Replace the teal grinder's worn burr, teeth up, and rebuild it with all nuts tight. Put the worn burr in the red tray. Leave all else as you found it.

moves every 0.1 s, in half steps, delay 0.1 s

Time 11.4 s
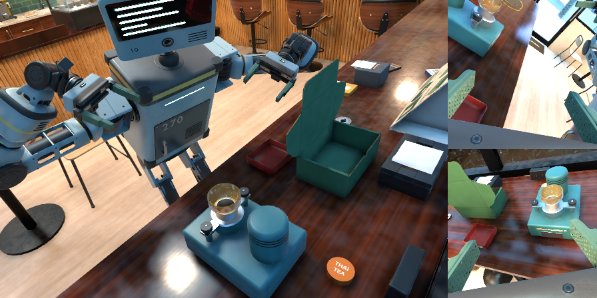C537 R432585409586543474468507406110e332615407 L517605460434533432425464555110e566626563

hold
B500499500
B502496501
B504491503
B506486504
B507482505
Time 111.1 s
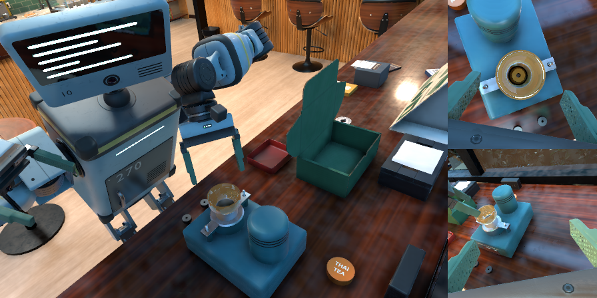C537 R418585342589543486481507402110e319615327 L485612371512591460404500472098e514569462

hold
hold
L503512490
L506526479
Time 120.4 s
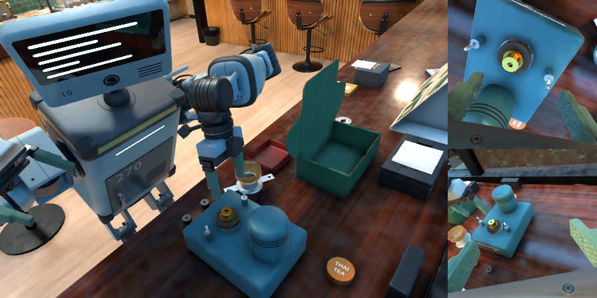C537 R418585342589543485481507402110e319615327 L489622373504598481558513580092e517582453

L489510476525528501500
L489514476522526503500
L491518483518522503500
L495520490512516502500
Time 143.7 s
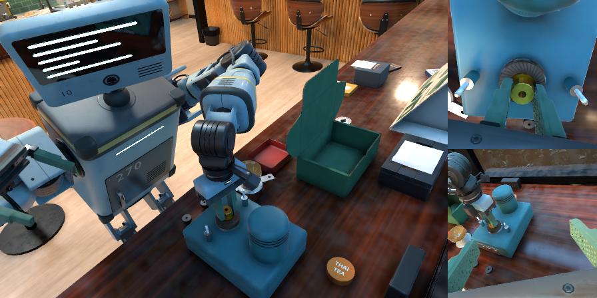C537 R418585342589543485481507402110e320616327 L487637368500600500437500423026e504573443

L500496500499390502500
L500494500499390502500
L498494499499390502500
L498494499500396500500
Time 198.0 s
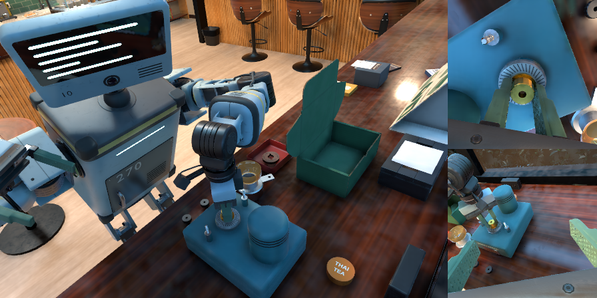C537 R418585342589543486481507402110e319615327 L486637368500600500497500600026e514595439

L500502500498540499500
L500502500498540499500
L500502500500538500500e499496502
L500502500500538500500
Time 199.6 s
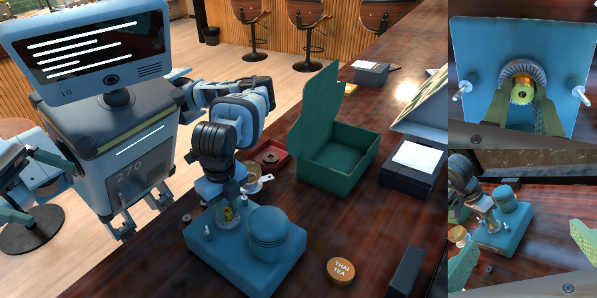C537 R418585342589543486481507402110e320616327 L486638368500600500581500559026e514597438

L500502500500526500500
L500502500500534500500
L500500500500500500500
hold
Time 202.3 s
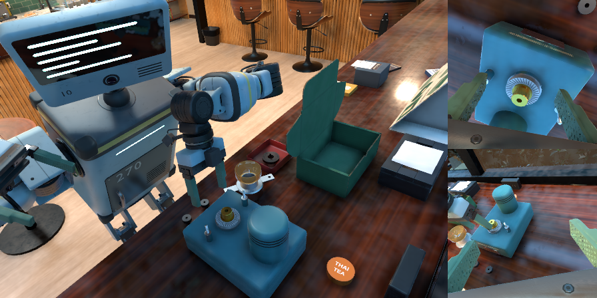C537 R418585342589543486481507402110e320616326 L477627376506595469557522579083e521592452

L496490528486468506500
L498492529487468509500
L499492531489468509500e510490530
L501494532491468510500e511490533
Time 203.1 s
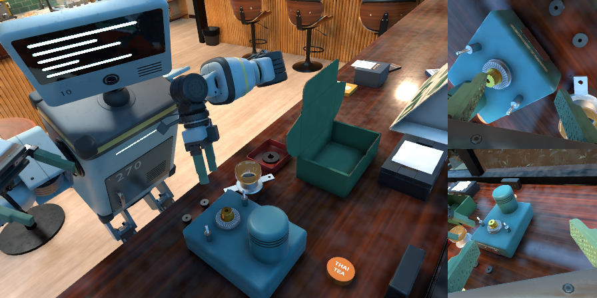C537 R418585342589543486481507402110e320616326 L478624390511591460508539592083e526589465

L507498531498466514500
L510498530498466514500
L510498530498468512500
L512500531498468512500
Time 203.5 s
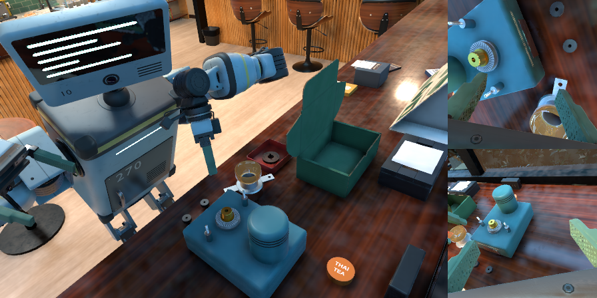C537 R418585343589543486481507402110e320616326 L480624397512592462481540590083e527589471

L514502529498466512500
L515502527497466511500
L515502527497466511500
L517502528498466514500e506500535
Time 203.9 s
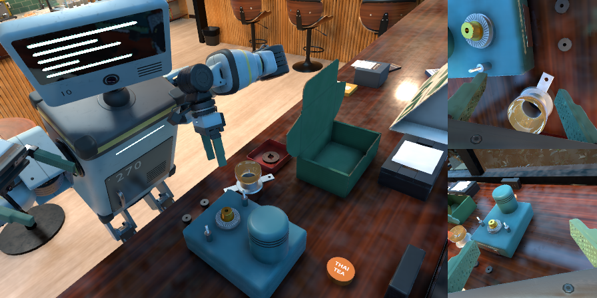C537 R418585342589543486481507402110e320616326 L483624403513592463455539580083e529589477

L518502529500466515500e505496539
L518504529500468515500e507506538
L519506527499468516500e506510535
L522508525499468518500
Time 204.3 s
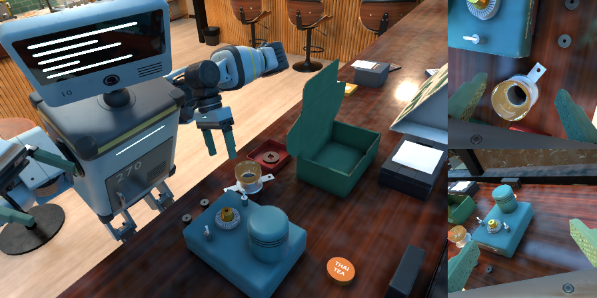C537 R417585343589543486481507402110e320616327 L487625409512593465432533566083e530590485

L523508522498470520500
L525510522498472520500
L526510518496472522500
L527510514495472524500
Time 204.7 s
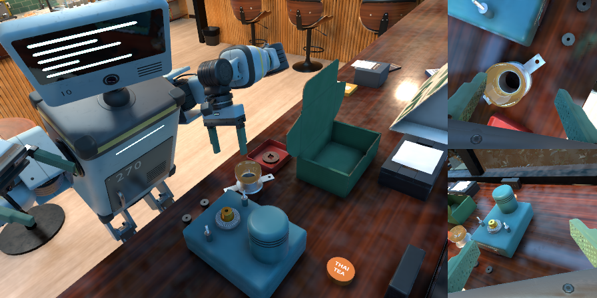C537 R418585342589543486481507402110e320616326 L492627413505594465415522548083e531595495

L529512513495474524500
L533516508494476525500
L535518502494476525500
L532516499496480522500
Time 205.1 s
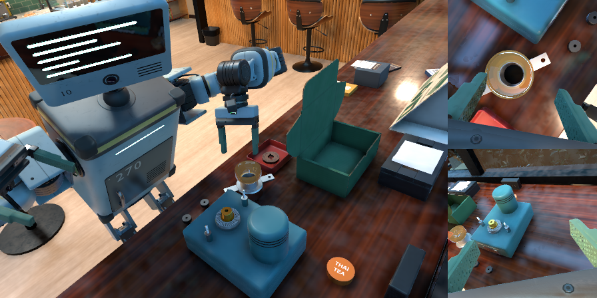C537 R418585343589543486481507402110e320616326 L499630415494592461405506529083e532602505

L524514497495486515500
L516510496498492508500
L507504498499496502500
hold
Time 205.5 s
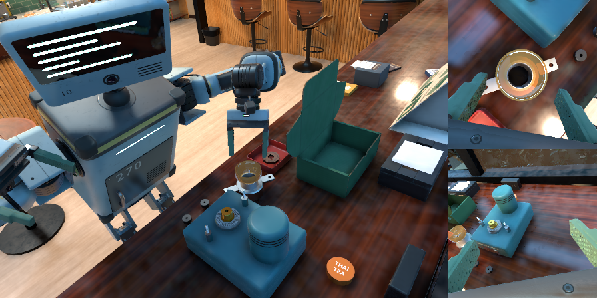C537 R418585342589543486481507402110e320616326 L502632415490591459403499522083e531605508

hold
L497510489500500500515
L494522477
L493536475
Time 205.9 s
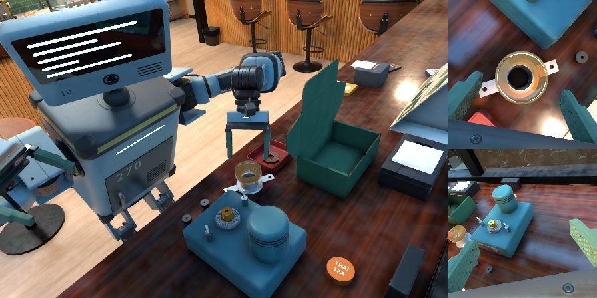C537 R418585343589543485481507402110e320616326 L502635412490591459402499522098e532605505

L494542479
L498542487
L500534494e501508498
L500528500
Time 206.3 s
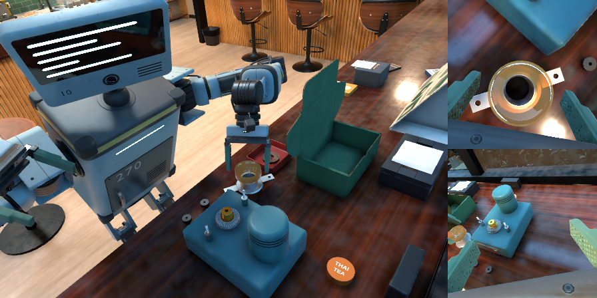C537 R418585342589543485481507402110e320616326 L501643409490591459402499522098e533608503

L500520500
hold
L500502500
hold
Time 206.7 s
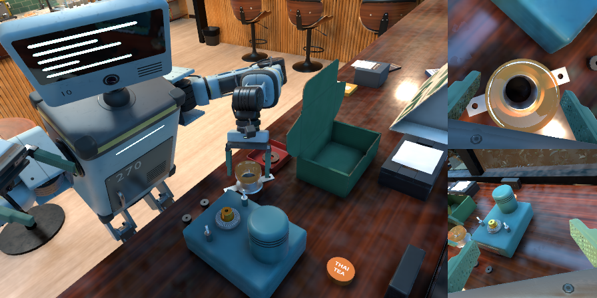C537 R418585342589543485481507402110e320616326 L501646409490591459402499522098e533609503

hold
L500500500500500500466
hold
hold
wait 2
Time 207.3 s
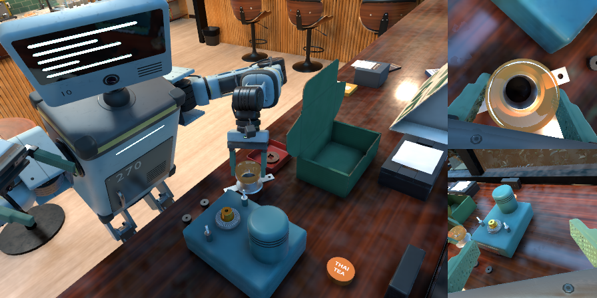C537 R418585342589543486481507402110e320616326 L501646409490591459402499522073e533609503

hold
L500490500
L498470499
L495444496500496500500
L491420495501490498500
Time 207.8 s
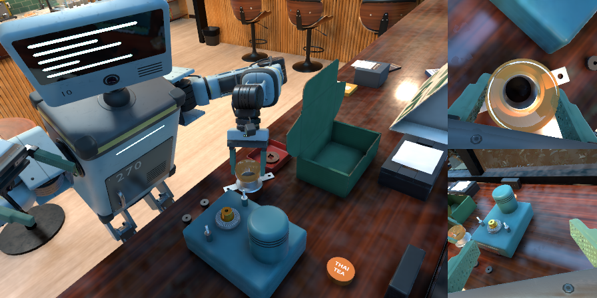C537 R418585342589543486481507402110e320616326 L501642409490591459402499522073e533607502

L486408485500484500500e498446466
L477408472500480500500e492438450
L471414458500476500500e489438432
L464422445500476500500e484438422
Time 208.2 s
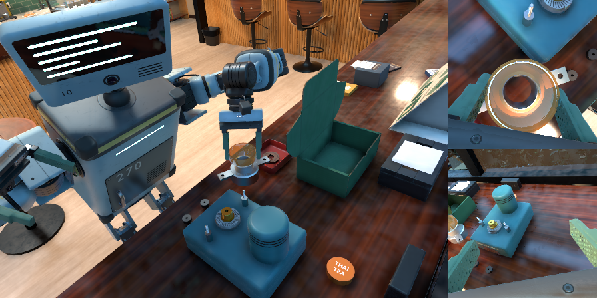C537 R418585343589543485481507402110e320616327 L497623405496591459400500509073e531594491

L460436433500474500500e476438413
L459452423500474500500e470444407
L460468417498476499500e463452407
L465482414498478499500
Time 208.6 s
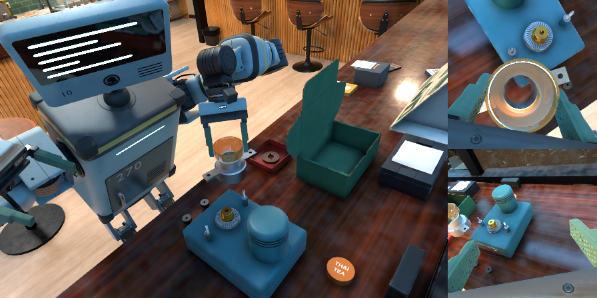C537 R418585342589543485481507402110e320616327 L489611389504591460401500489073e525582472

L474496419498480499500
L485508426498484499500
L497518441498488499500
L510522455498492499500
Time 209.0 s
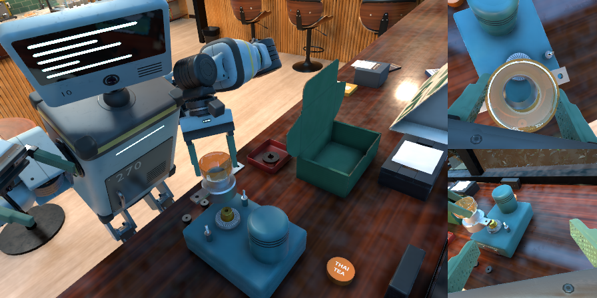C537 R418585342589543485481507402110e320616327 L484611372510591460403500476073e518580457

L516520469498494499500
L516518482498496499500
L513512491
hold
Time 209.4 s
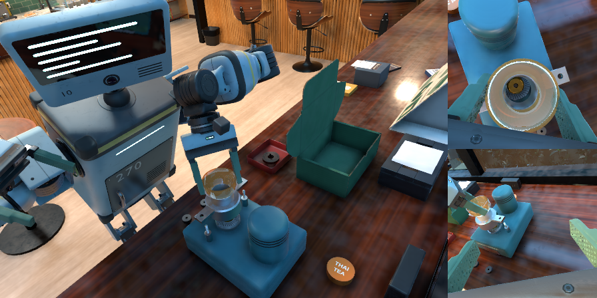C537 R418585342589543485481507402110e320616327 L486615366512591460404500472073e518582454

hold
hold
L499498502500498500500
L499498502500496500500
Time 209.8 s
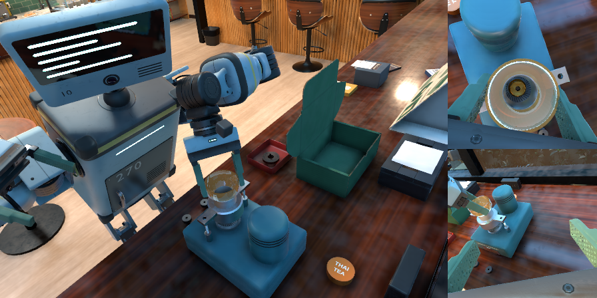C537 R418585342589543486481507402110e320616326 L487616366512591460404500471073e518582454

L499500502
L500504500
L500508500
L500510500
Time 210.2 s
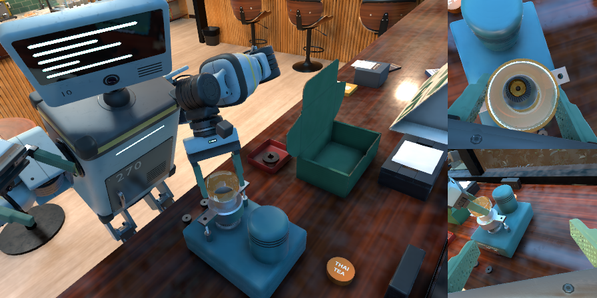C537 R418585342589543486481507402110e320616326 L487617366513591460405500470073e518582454

L499508502
L498508501
L498508499
L500510500
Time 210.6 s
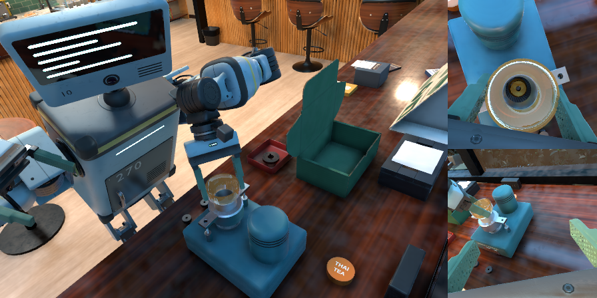C537 R418585342589543486481507402110e320616326 L487619366513591460405500470073e519583454

L500510500
L500508500
L500508500
L499508502
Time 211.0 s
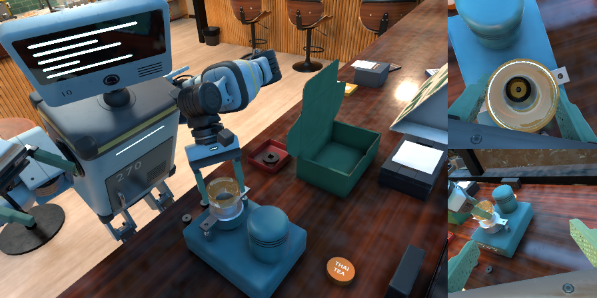C537 R418585342589543486481507402110e320616326 L487622366513591460405500470073e519585454

L499508502
L500508500
L500510500
L500510500
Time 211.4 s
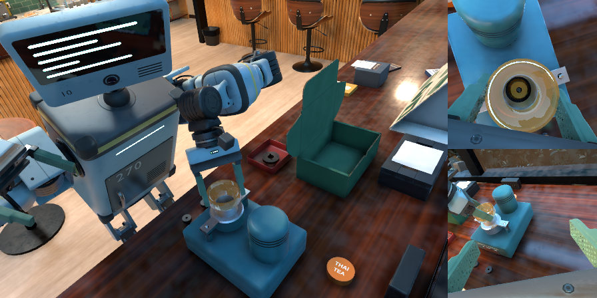C537 R418585342589543486481507402110e320616326 L487624366513591460405500470073e520586454

L500508500
L500508500
L499508502
L499508502
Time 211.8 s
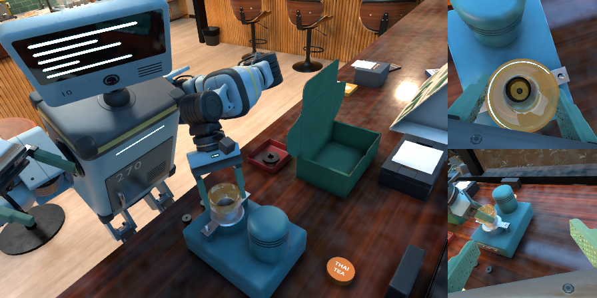C537 R418585342589543486481507402110e320616326 L487626366513591460405500470073e520587454

L500506500
L500508500
L500498500
hold
hold
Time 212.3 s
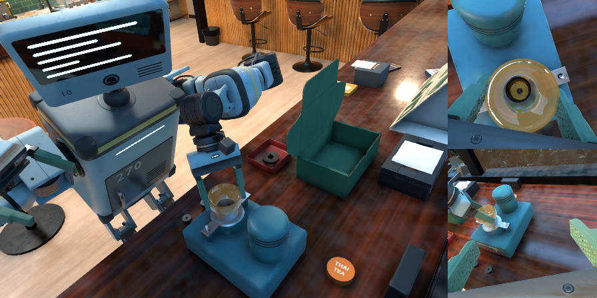C537 R418585342589543486481507402110e320616326 L487626366513591460405500470073e520587454

hold
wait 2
L498500501500500500519
hold
L500500500
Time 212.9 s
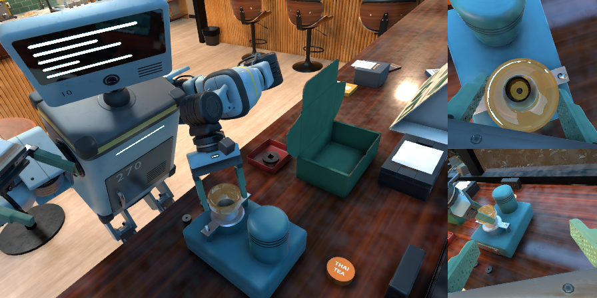C537 R418585342589543485481507402110e320616326 L487626366513591460405500470092e520587454

hold
L499492504
L497476510
L490456518
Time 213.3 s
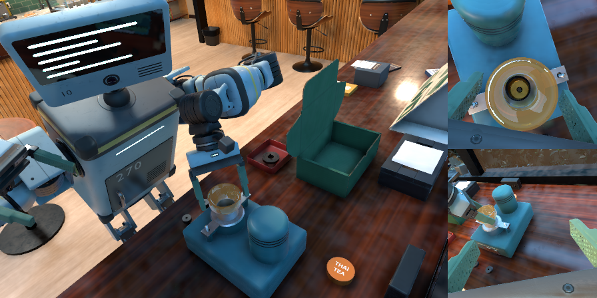C537 R418585342589543486481507402110e320616326 L487624367513591460405500470092e520586454

L481442530504500501500
L462450536503502503500
L437480542501506504500
L423514541498508506500
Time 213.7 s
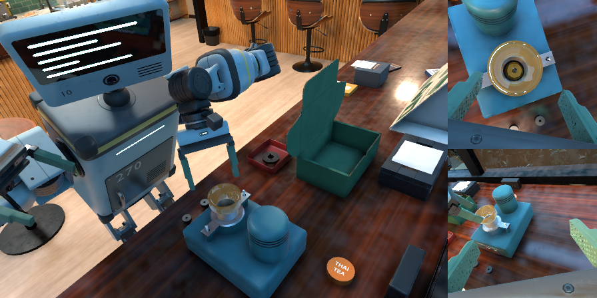C537 R418585342589543486481507402110e320616326 L478615375510591460404499472092e519580457

L421542534498508506500
L429562527500508506500e500512487
L441574524503508503500
L452578521510508503500
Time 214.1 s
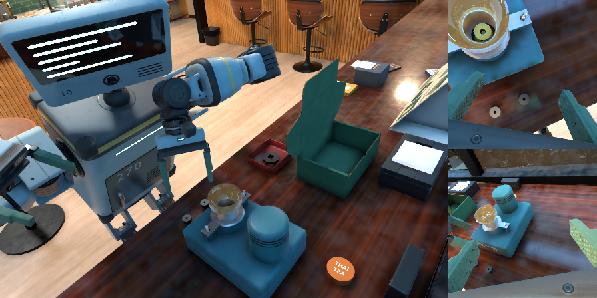C537 R418585342589543486481507402110e320616327 L463627381505591460403496477092e518583454

L463576518520506502500
L477566514530504503500
L484556512534504504500
L490550512532502504500
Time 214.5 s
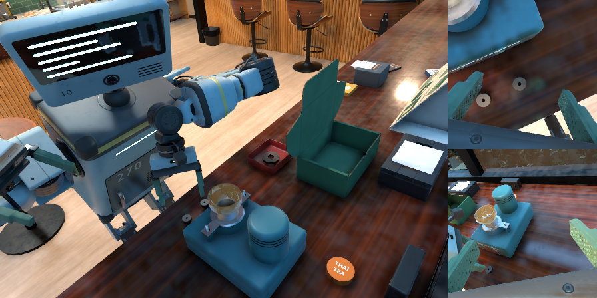C537 R418585342589543485481507402110e320616327 L457641385502598479402497481092e516589446

L495546511531502501500
L495540509527502502500
L496532505520502502500
L499522502512500502500
